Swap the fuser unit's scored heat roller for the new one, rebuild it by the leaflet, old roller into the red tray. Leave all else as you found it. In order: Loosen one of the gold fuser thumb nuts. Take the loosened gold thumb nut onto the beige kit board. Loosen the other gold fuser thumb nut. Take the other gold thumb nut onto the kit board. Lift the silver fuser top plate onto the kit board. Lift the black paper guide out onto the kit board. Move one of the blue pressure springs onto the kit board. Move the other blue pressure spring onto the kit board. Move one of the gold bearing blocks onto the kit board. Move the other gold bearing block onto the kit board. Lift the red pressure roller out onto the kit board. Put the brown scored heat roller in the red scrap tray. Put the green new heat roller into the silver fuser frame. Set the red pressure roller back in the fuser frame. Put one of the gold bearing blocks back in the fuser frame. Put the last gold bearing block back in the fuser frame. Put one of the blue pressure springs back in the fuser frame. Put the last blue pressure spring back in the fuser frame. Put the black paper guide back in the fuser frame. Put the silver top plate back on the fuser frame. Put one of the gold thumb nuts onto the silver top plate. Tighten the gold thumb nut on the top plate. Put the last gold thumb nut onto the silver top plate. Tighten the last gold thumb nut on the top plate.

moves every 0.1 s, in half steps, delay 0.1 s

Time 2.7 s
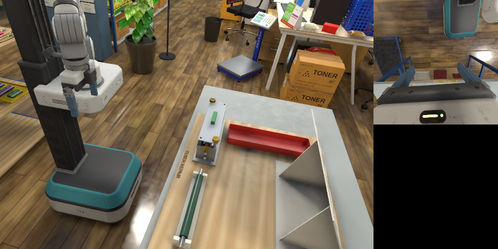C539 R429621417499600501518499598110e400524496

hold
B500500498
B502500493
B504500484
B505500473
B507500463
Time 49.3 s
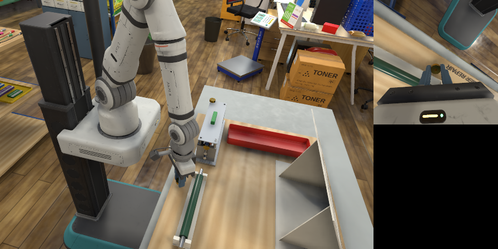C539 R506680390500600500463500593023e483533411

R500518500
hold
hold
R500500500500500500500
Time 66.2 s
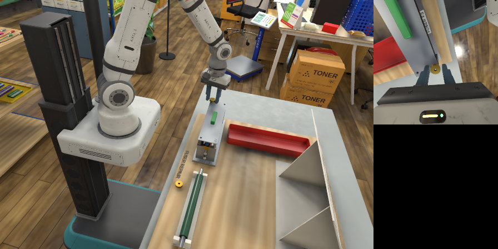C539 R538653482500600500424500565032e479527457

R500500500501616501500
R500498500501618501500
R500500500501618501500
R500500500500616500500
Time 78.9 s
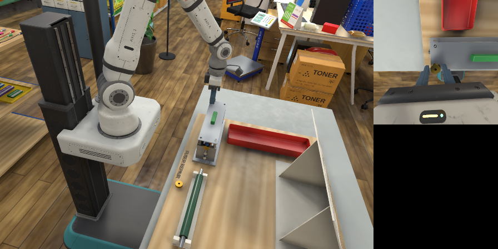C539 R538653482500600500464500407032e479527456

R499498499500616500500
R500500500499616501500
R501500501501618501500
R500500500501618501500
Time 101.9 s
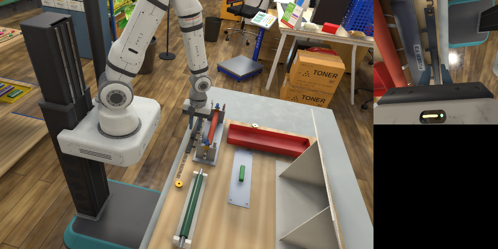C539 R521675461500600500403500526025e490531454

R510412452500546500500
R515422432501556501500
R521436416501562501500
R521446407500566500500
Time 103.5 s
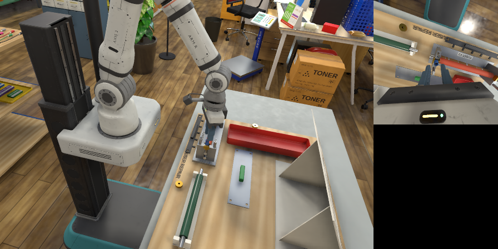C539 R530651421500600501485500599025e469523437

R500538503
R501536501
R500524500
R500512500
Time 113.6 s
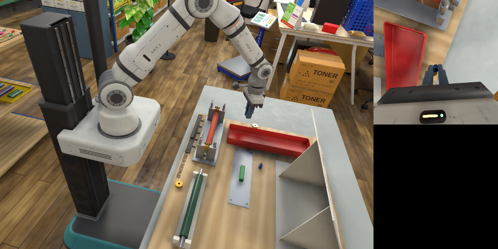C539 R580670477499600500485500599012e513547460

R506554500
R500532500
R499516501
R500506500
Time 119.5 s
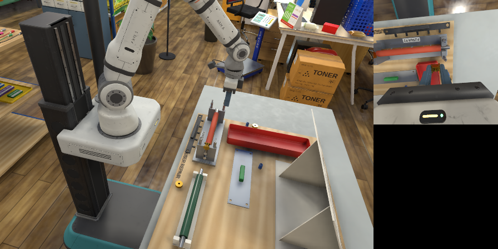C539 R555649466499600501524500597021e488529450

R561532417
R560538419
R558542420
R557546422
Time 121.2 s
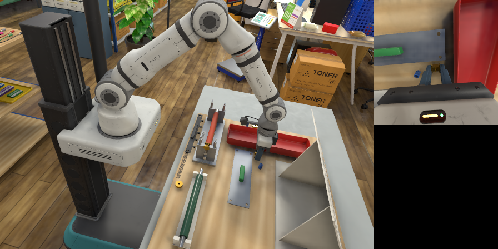C539 R583680428500600500524500597021e520553435

hold
hold
R500500500500500500512
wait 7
R500492500
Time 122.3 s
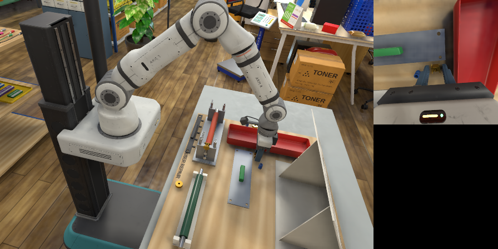C539 R583680428500600500524500597033e520553435

R499476501
R492454500
R479430496
R462418494
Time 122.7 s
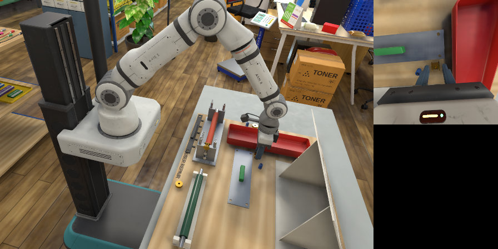C539 R582676428500600500524500597033e517550435

R439416492
R419424490
R408432487
R403440486
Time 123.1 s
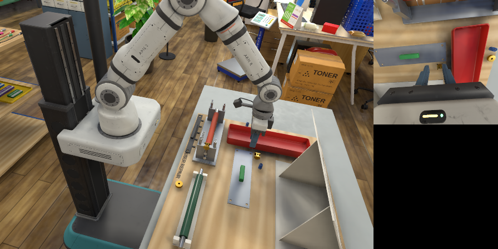C539 R568657426500600500524500597033e497534436

R401450486
R396458485
R392470487
R398488486
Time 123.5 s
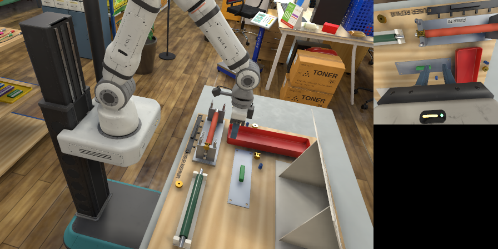C539 R547647423500600500524499597033e476525437

R413514487499500501500
R437536491
R466548495
R486544498
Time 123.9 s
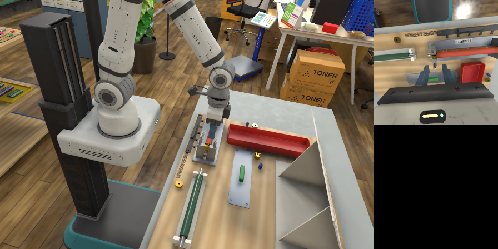C539 R531651422500600500524500597033e470524437

R496524499
R500506500
hold
hold
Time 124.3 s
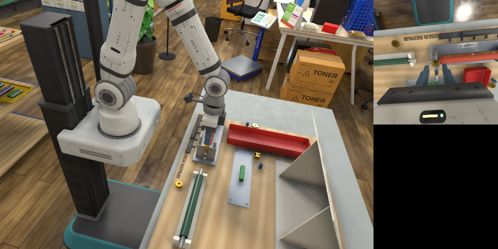C539 R530655421500600500524500597033e473524436

hold
R500514500
R500530500
R501538499
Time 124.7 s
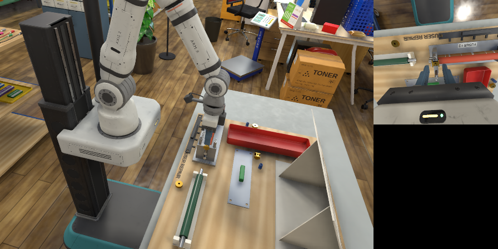C539 R530657421500600500524500597033e476525435

R500536500
R499524501
R500514500
hold
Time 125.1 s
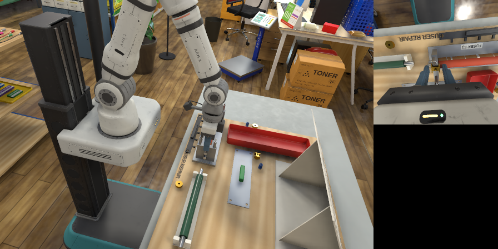C539 R530663421500600500524500597033e481527434

hold
hold
R499500501500500500484
hold
hold
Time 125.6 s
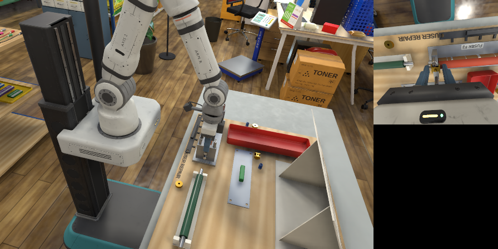C539 R530664421500600500524500597028e481527434

hold
hold
hold
R500488500500500500494
R500470500
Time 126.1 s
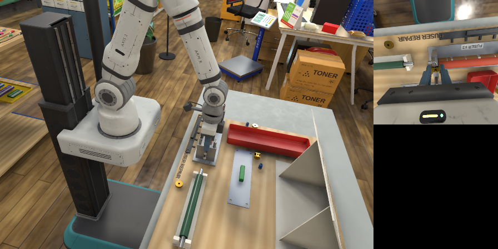C539 R530663421500600500524500597021e480527434

R497448497
R494426495
R488428486
R476454472
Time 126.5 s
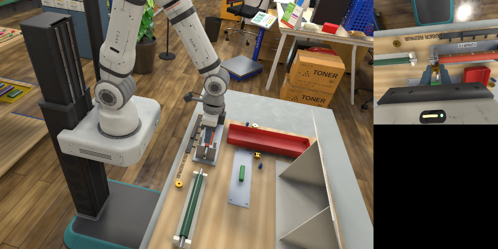C539 R529650420500600500524500597021e468523437

R463496457
R453532445
R451560441
R453578445
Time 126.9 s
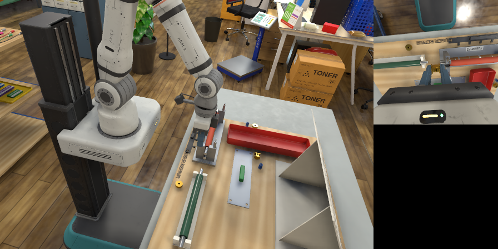C539 R520655410500600501524499597021e467523434

R460590455
R469596463
R479588475
R490570488
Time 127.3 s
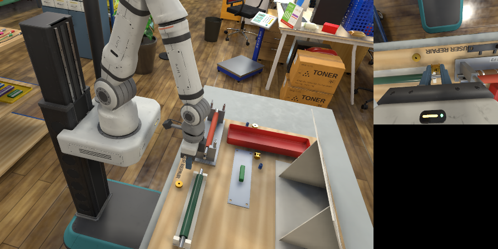C539 R514671403500600501524499597021e478527424

R497546497
R500526500
R500512500
hold
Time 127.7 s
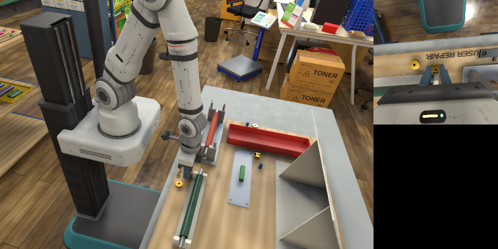C539 R513680402500600500524500597021e488533417

hold
R500500500
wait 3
R500500500500500500512
hold
hold
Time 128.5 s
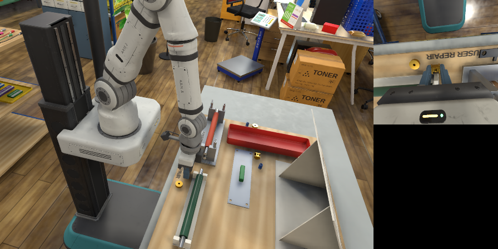C539 R513680402500600500524500597022e488533417

hold
hold
hold
R500492500
R500476500
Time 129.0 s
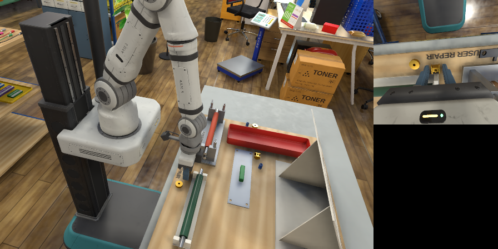C539 R513680402500600500524500597033e487533418

R500450503500496500500
R500420506500488500500
R506402514500476500505
R515400533500460500500
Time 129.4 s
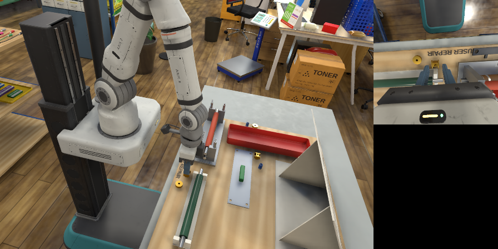C539 R513667402500600500519500598033e473525427

R527412556500446500500
R538432577500434500500
R545454589500426500500
R548478597501422501500
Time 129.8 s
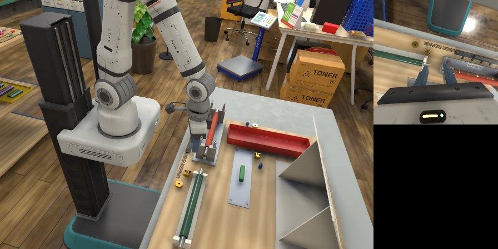C539 R519651415500600499478501598038e462522438

R550496602501420501500
R550512604500420500500
R550526602500422500500
R548540597503420500500
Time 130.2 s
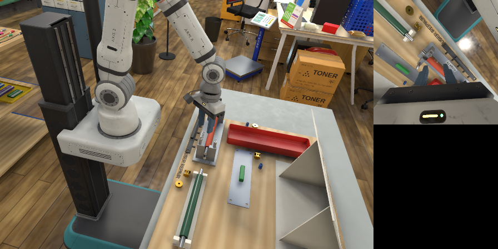C539 R530650435500600499429501570038e469523442

R541548582503426500500
R527548559501440499500
R515538533501458499500
R506522514501478499500
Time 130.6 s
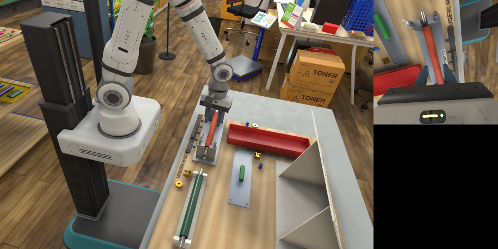C539 R537659450500600499405500530038e481527446

hold
hold
hold
R500516500
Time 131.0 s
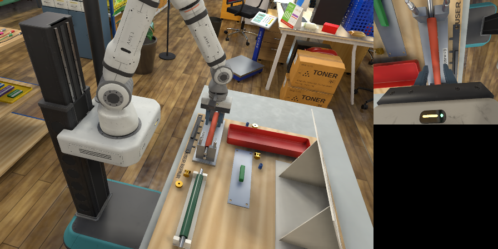C539 R537661451500600500403500524038e482527446

R500530500
R500538500
R500534500
R500524500
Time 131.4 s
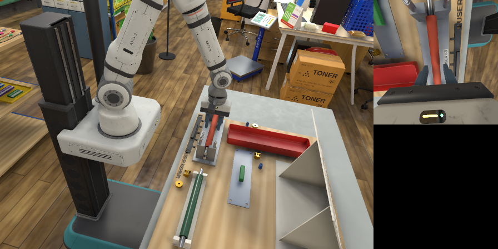C539 R537667451500600500403500524038e488530446

R500514500
hold
hold
R500500500500500500462
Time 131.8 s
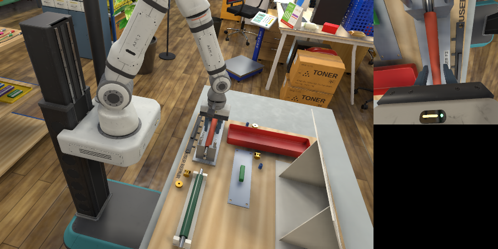C539 R537670451500600500403500524038e490530446

hold
hold
hold
hold
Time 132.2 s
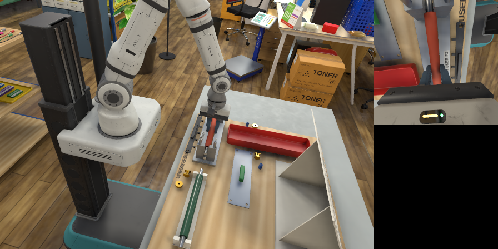C539 R537670451500600500403500524021e490530447

hold
R500496500
R500480500
R500460500
R499432499
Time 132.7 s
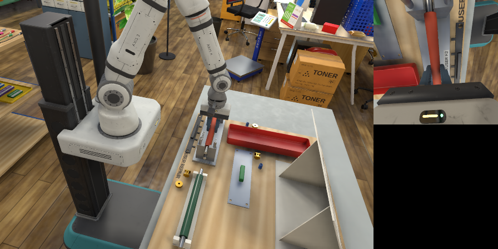C539 R537667451500600500403500524021e489530446

R500410494
R502404477
R506416456
R510436430
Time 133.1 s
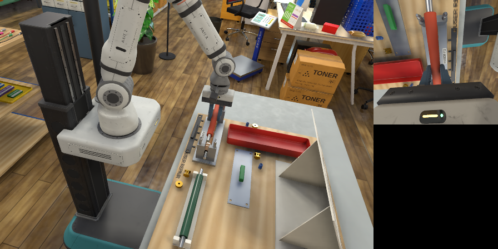C539 R538648446501600500403501524021e472524444

R513456410
R514480398499500501500
R514498395
R515518396
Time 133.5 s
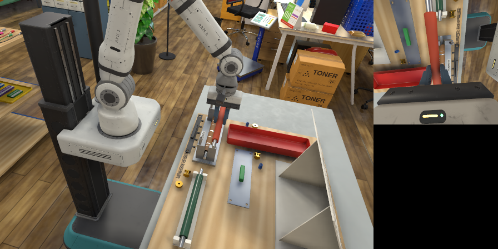C539 R540643426500600501403500524021e471524439

R514534401
R513554408
R512570420
R509584437
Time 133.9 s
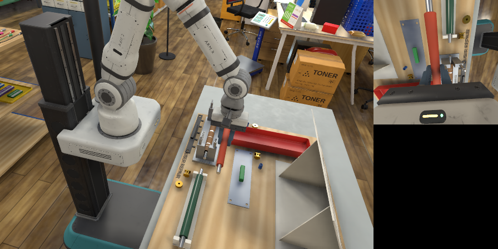C539 R543651409500600501403499524021e478526432

R506592453
R502598472
R500598486
R498580496
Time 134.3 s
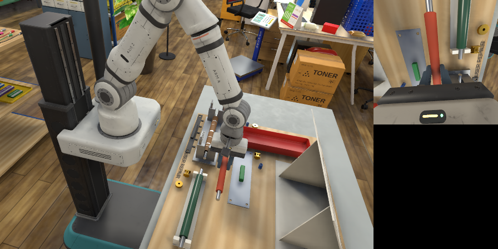C539 R544673401500600501403500524021e497537421

R500556500
R500532500
R500518500
hold
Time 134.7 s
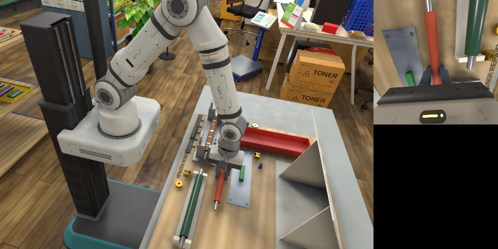C539 R544682401500600500403500524021e503541418

R499500501
hold
hold
R499502501500500500517
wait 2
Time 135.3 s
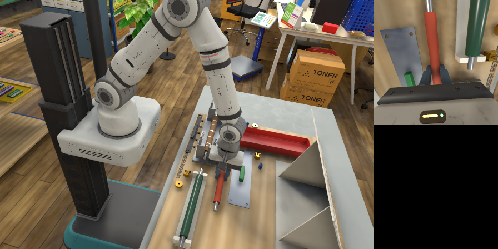C539 R544682401500600500403500524021e503541418

hold
hold
hold
R500492500
R500474500
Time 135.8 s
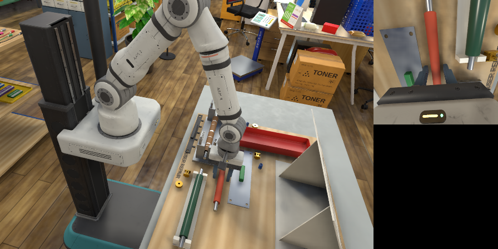C539 R544682401500600500403500524038e503541418

R500448500
R499422501
R497406509500500500503
R498398517
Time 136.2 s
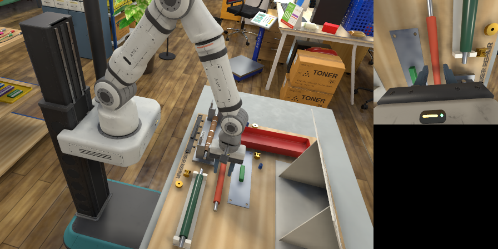C539 R544670401500600500403500524038e492534423

R497404533
R493414551
R490436572
R487460590
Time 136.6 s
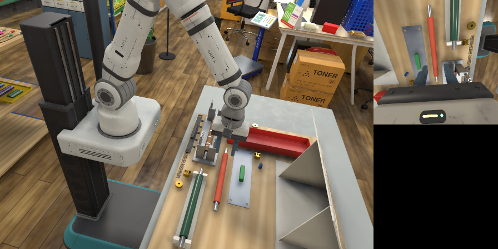C539 R543652407500600500403500524041e481527430

R488488598
R488512601
R488532598
R488544595
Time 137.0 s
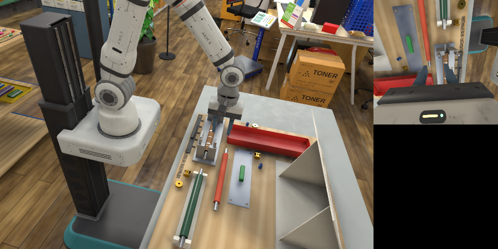C539 R540649429500600499403500524041e475525440

R489556588
R490564581
R491562563
R496554540
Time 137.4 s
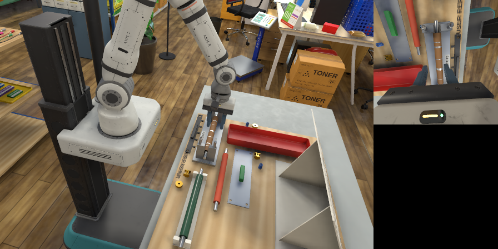C539 R538660447500600499403500524041e483527445

R498538520
hold
hold
hold
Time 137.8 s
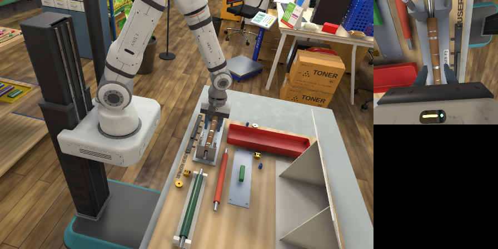C539 R537667451500600500403500524041e488529446

R500516500
R500532500
R500540500
R500536500
